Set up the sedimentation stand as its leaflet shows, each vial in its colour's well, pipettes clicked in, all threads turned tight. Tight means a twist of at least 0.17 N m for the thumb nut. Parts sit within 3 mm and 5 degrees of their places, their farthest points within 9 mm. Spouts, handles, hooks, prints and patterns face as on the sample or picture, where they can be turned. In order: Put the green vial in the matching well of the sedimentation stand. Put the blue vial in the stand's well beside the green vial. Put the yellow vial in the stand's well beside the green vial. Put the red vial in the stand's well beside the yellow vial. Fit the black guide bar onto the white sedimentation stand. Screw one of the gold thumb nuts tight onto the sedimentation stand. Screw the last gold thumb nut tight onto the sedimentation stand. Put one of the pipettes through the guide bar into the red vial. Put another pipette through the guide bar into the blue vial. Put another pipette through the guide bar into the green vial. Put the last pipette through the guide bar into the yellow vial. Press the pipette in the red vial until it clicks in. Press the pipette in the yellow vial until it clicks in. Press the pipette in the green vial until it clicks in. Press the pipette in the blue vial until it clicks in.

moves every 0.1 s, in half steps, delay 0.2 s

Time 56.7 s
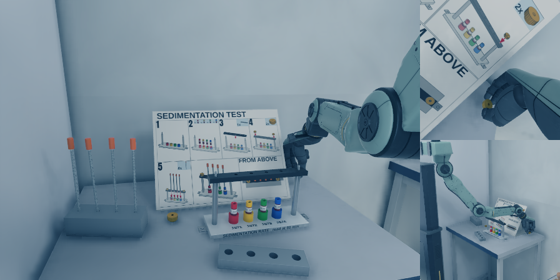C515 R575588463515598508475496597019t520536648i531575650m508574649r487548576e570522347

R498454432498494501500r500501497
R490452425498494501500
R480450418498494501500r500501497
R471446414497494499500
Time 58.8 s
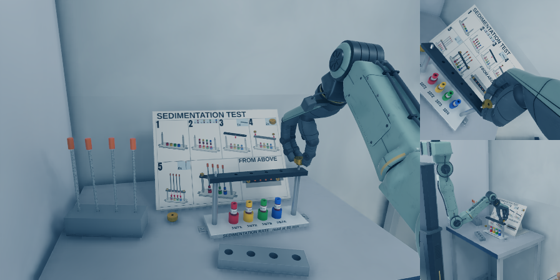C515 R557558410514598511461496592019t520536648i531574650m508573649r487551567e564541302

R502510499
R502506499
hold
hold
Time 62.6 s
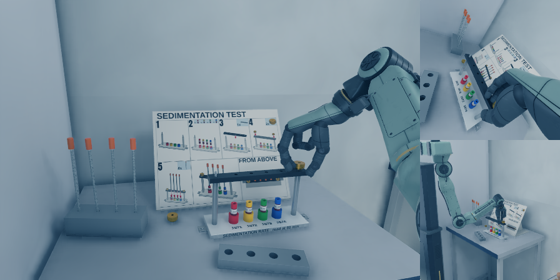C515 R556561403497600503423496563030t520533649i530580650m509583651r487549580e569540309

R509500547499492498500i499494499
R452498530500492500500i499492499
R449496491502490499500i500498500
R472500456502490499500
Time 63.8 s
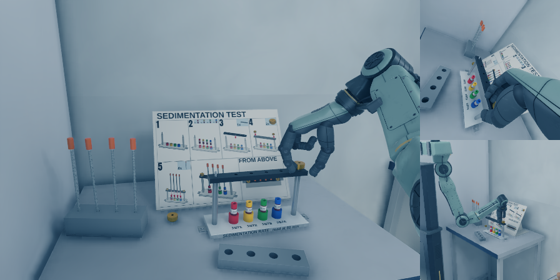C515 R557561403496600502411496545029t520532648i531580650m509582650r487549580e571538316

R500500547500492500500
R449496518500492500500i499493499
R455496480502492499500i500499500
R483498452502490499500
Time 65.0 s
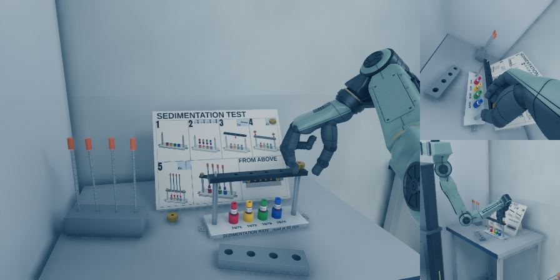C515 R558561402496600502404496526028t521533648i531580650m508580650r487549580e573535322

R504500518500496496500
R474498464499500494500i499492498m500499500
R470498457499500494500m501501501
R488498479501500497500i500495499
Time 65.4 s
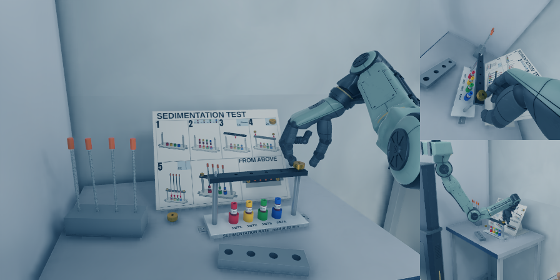C515 R561562416497600500402497519030t520532648i531583651m508580649r487549580e575530334

Ri500500501
Ri500501501
Ri500502500
hold
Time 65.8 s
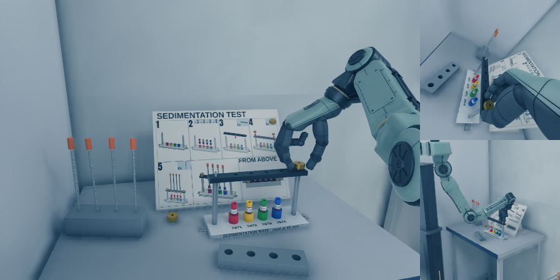C515 R557561410500600500402500519029t520532648i531579650m508581650r487549580e573532330

hold
hold
R500500500
hold
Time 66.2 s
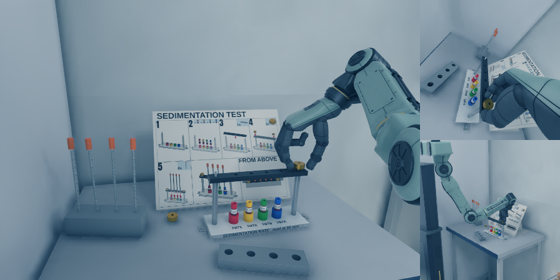C515 R557561410500600500402500519030t520532648i531581650m508581650r487549580e573532330

R500500500
hold
R506498479501500502500
R519498448501500506500
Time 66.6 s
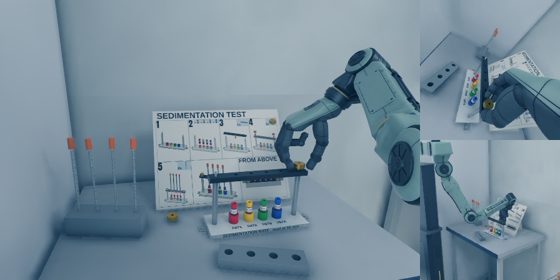C515 R557561410500600500402500519030t520532648i531581650m508581650r487549580e573532330

R519500462
R505500520m499494498
R506500566m499494498
R527500583m498492497
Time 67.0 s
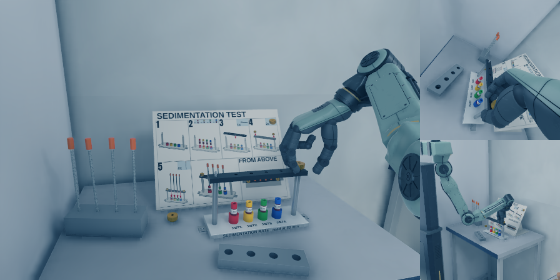C515 R559561403497600501402497519032t520532648i531581650m509585651r487549580e573535324

R512502561i500499500m499492497
R464500526i499491499m500499500
R447498488m501502501
R476496456i500499500
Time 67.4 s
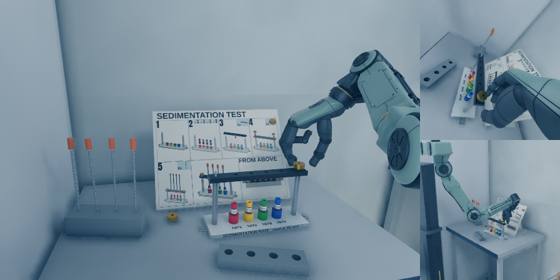C515 R561562417497600500402497519030t520532648i531583650m508578649r487549580e576529336

R493500444i500501500
R481502447501500502500
R492502453t505506500
R535500458t503507499
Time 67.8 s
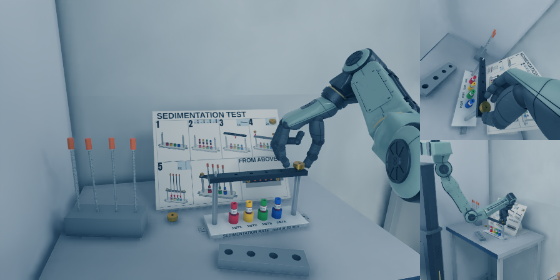C515 R555561410497600501402497519034t516527649i531580650m508580650r487549580e572532329

R548500488t501502500
R523500538t499500500
R511500573t499499500
R525500583m498495499
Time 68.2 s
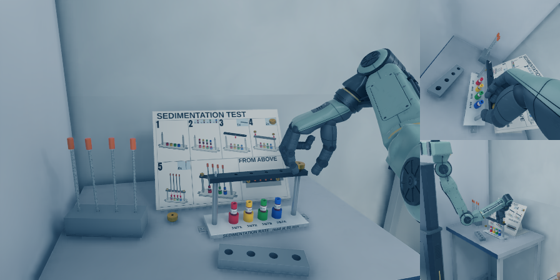C515 R558561402497600502402496519028t520533648i531580650m508580650r487549580e573535323

R509502560m499493498
R462500527i498492499m500498500
R447498488m501500500
R477496458m500501500
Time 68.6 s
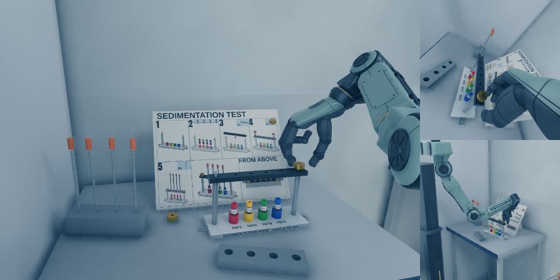C515 R561562417496600500402496519030t520532648i531583650m508580650r487549580e576529335

R493500445
R480502445
R491502449t505505500
R534500457t504507500
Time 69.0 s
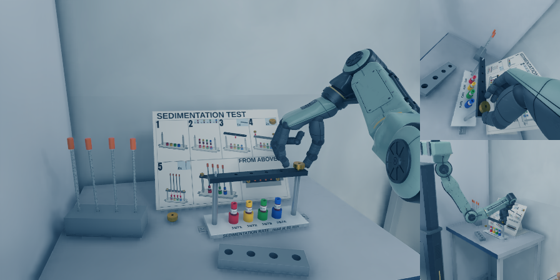C515 R555561411497600501402497519034t515527649i530580650m508580650r487549580e572532329

R548500490t501502500
R523500538
R511500573t499499500i500501500
R527500583
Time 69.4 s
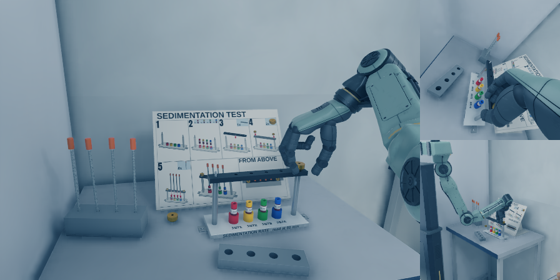C515 R558561402497600502402497519029t520532649i530580650m508580650r487549580e573535323

R509502560m499493499
R462500527i499491499m500498500
R447498488m500501500
R477496458i500499500m500501500
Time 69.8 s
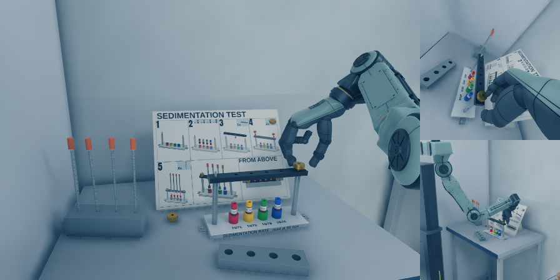C515 R561562417496600500402496519031t520532649i531583650m508580650r487549580e576529335

R493500444
R480502445t503502500i500501500
R492502451t505506499
R535500458t503507499
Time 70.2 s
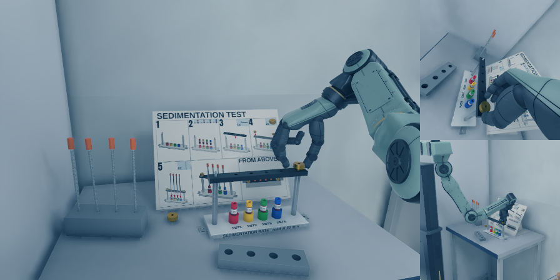C515 R555561410497600501402497519034t516527649i531580650m508580650r487549580e572533329

R548500490t501502500
R523500538t499500500
R511500573t499499500
R525500583
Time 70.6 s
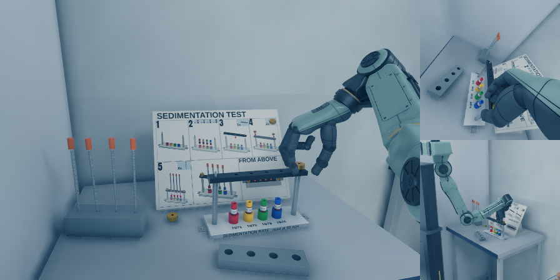C515 R559561403497600502402496519028t520533649i531580650m508581650r487549580e573535323

R509502560m499493498
R462500527i498492498m500498499
R447498488i499496499m501500500
R479496457i500499500m500501500
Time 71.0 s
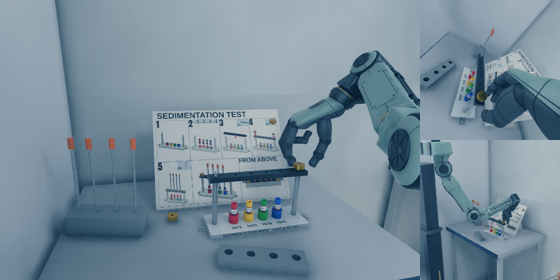C515 R561562417496600500402496519030t520532649i531583651m508580650r487549580e576529335

R493500444
R478502446i500501500
R492502451t505505500
R535500458t504507499
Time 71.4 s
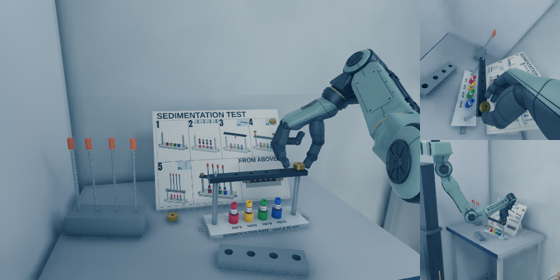C515 R555561410497600501402497519034t515527649i531580650m508580650r487549580e572533329

R548500490t501502499
R523500538t499500500
R510500571
R527500583m499494499
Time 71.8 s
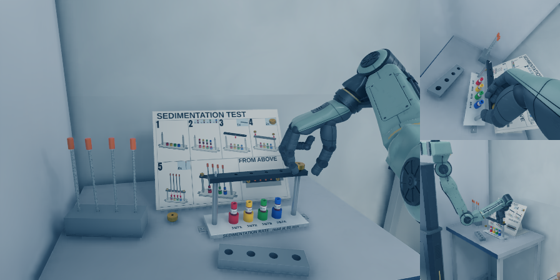C515 R559561403497600502402496519029t521533648i530580650m508581650r487549580e573535323

R518502547499502498500i500499500m500493499
R483500488499502494500i499491499m500499500
R466498457501500493500i499493499
R477498467i500493499
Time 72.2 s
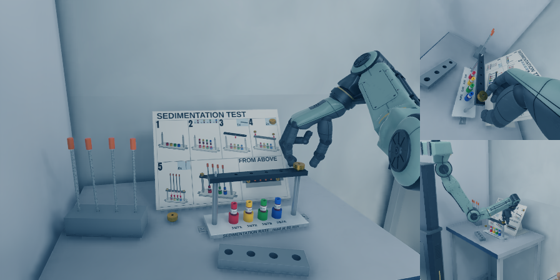C515 R561562416497600500402497519032t519532649i531585651m508580650r487549580e576530334

Ri500495499
Ri500501500
hold
hold
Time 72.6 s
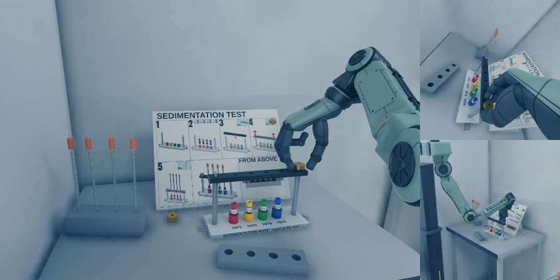C515 R557561410500600501402500519028t519532649i530578650m508580650r487549580e573532329

R511498463500500504500
R522498440501500506500
R514502484
R505502547m500493498
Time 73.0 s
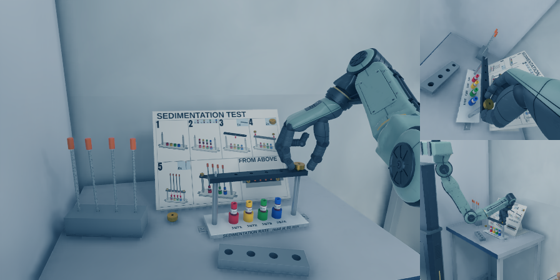C515 R558561408498600501402498519030t519532649i530580650m508583651r487549580e573533327

R516500579m499492498
R526502576m499490497
R489500546i499494499m500497499
R447498506i499494499m500501500
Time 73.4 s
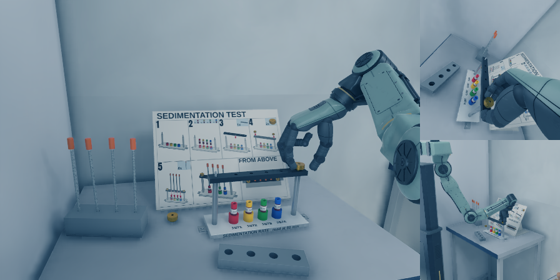C515 R560562412496600500402496518033t519532649i532586651m508582650r487549580e575531332

R458496469i500499500m500503501
R491498449
R492502446501500502500
R479502448t505503500
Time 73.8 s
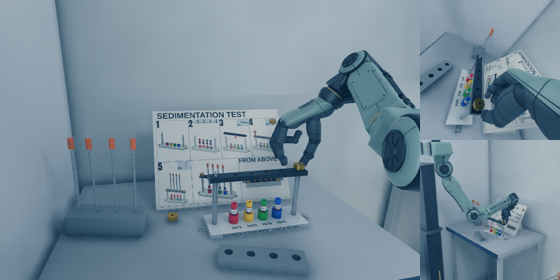C515 R555561415497600500402497519029t519532649i530580650m508579649r487549580e573530333

R510500453t505507499
R549500467
R538502515t500501500
R513502558
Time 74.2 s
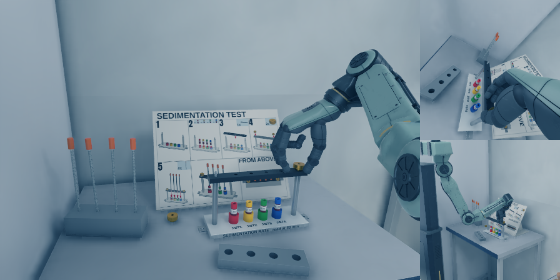C515 R555562404497600501402496519030t520531649i531580650m508581650r487549580e572535323

R517500581
R526500576m499492498
R489498546m500497499
R448498508i499494499
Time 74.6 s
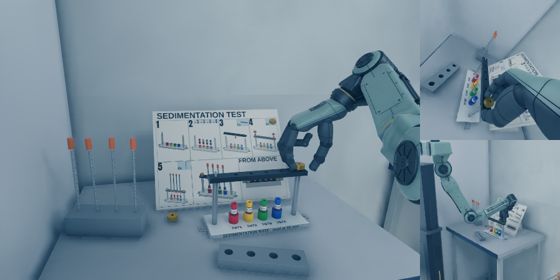C515 R560562412496600500402496518033t520532649i532586651m508583650r487549580e575531331

R459498471i500499500m500501500
R491498449
R491500444
R477502453
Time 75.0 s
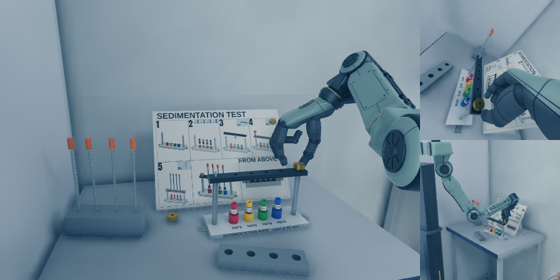C515 R555562415497600501402497519029t519532649i531580650m508580650r487549580e573530333

R497502490498500496500t505507499
R526500525496500493500t503506499
R527500527t501503499
R513500514
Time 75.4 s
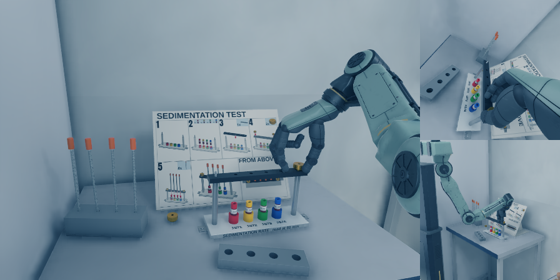C515 R554562407498600501402498519030t520531649i531580650m508580650r487549580e571534326

Rt499501500
Rt498499500
hold
Rt499498500
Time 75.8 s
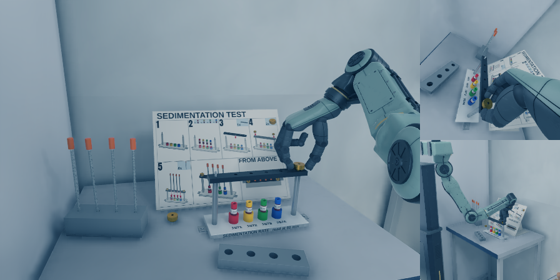C515 R557562411499600500402499519027t521534648i531580650m508580650r487549580e573532330

R500502504
hold
R500502500
hold
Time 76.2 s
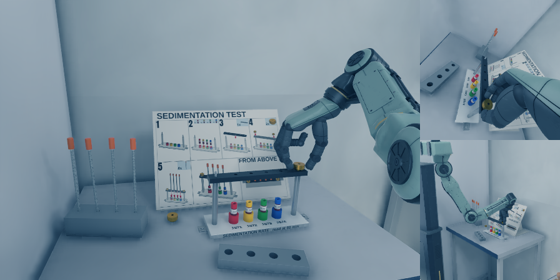C515 R557562411500600500402500519029t520532648i531580650m508580650r487549580e573532330

hold
Ri500501500
R499500498t500503500i500496500m500497500
R496498493t500504500i500495500m500495500
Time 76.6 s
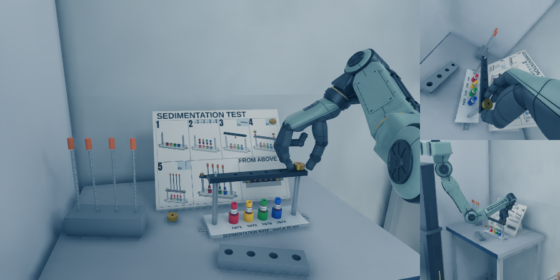C515 R557562411500600500402500519029t519532648i531580650m508580650r487549580e573532330

R496498491i500495500
R496500497t500499500i500495500m500495500
R499500503i500495500m501500500
Ri500494500m500501500
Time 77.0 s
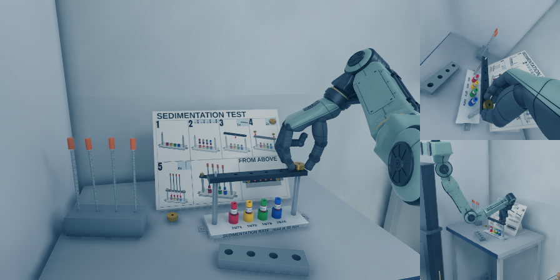C515 R557562410500600500402500519023t519534649i531575650m508576650r487549580e573532329

Ri500497500
Rt501510498i499495498m499494498r500500498
R500500500502518499500t501518496i498492497m499491497r500500496
R500500500500552500500t502521494i498490496m500490496
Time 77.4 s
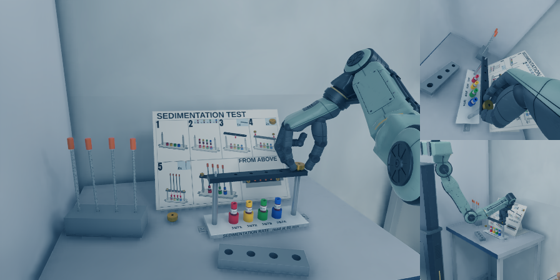C515 R557562410500600500402500519022t520532648i531571651m508576650r487549580e573532330

R500500500500576500500t502523493i498489496m500490496r500500496
R500500500502582499500r500500497
R501500502502580499500t505521493r500500497
R502500504500578500500m499488495r500501497
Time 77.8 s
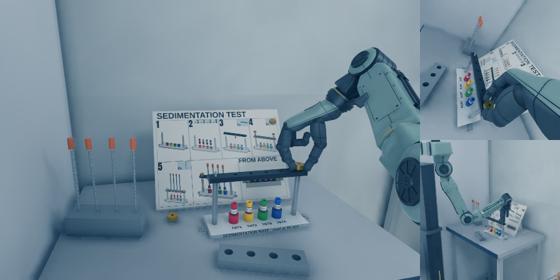C515 R557562410500600499414500551017t517536648i531569650m508574649r487549575e571536321

R504500503500564500500t508524492i497490496m499486494r500501497
R504498503502532499500t509527491i497488495m499484493r500501497
Rt510530489i496486494m499482492r500501497
hold
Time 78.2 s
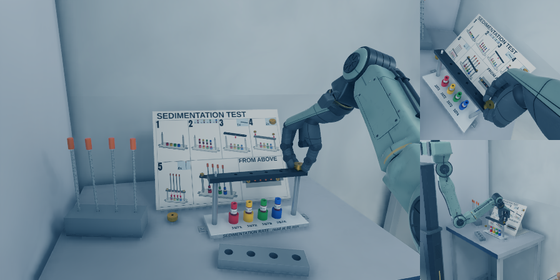C515 R556562410499600500454500589016t516537647i531569650m508575650r487550571e566540308

Rr500501498
Rt511530489i497486494r500501499
hold
R505500502500508500500
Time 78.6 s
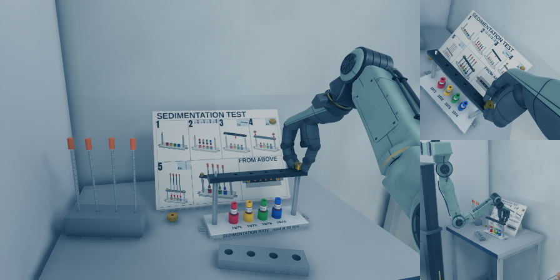C515 R556562410500600500457500590016t516537648i531569649m508575650r487551568e566540307

R505500502500524500500
R504500503500538500500
R505500502500552500500
R503500501497562499500
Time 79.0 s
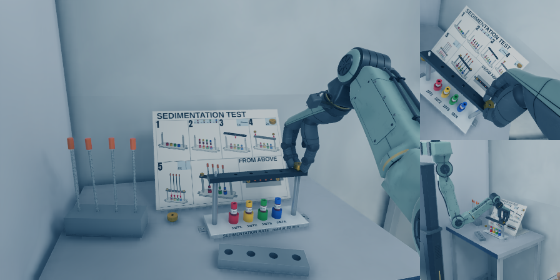C515 R556562410500600501468499595016t518537648i531569649m508574649r487551568e566541305

R503500501499564498500
R503498501500552500500
R504498498500528500500
hold
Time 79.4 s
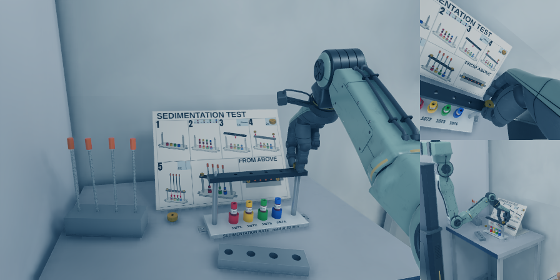C515 R556562410500600500507500600016t521537648i531570650m508574649r487551568e563541302

hold
R504500500500516500500
R504500500500534500500
R505500497497548499500
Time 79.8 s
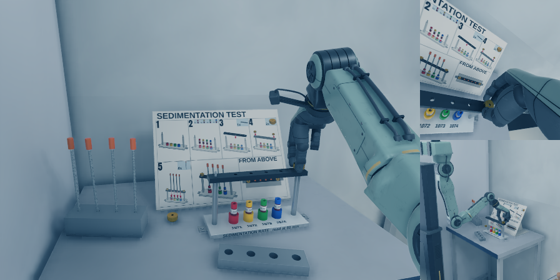C515 R556562410500600501519499598016t520537648i531570650m508574650r487551568e563541302

R505500497497558499500
R505500497497564499500
R508500494497562499500t501527489m499481491
R509498491497540499500t494521492
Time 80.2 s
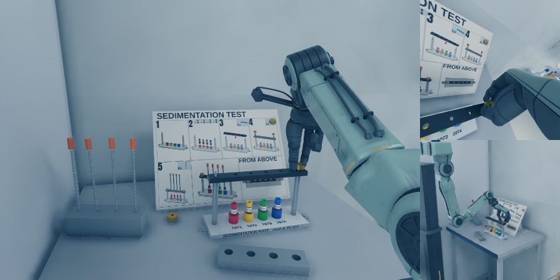C515 R556562411500600501550499587013t524539648i531568649m508575650r487551568e560541305

Rt492516494i498490497m499482493
Rt492511496i498489496
Rt491510496i498486495m499484493
Rt491512495i498484494m498482492
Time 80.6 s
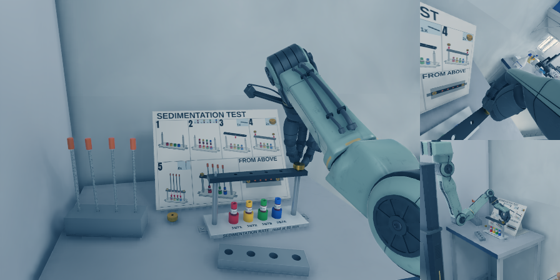C515 R557561412500600502573499568000t533558641i529565649m508571649r487551568e558539311

hold
Rt495511495i497483493
R501498493t493503499i498489495m500490495r500499502
R497490499t491487505i500503499m501502499r500497507
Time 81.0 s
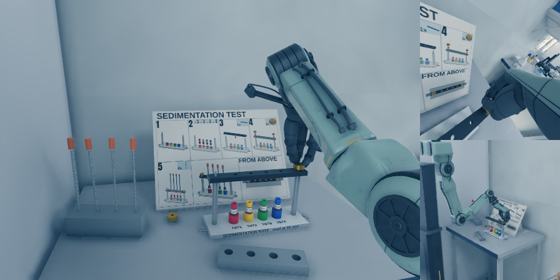C515 R557561412500600502573499568000t534557642i531567650m507569649r487551568e558539311

R496480493t489476507i501512500m501511501r500498508
R498474483498494501500t489476506i501513500m501513501r500499507
R501486484498464501500t488483503i500509501m501509501r500500506
R500496496498434501500t494494500
